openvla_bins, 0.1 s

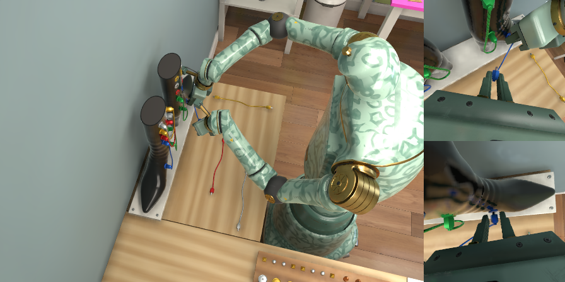R -82 -163 1635, -38 41 83, 12 -87 48, 24. L -38 -66 1535, -33 -2 94, 83 -48 28, 12. Base. Camera 1459, 2 -48 -88

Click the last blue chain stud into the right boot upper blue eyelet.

128 128 128 128 128 128 68 128 128 128 128 128 128 0 128 128 128
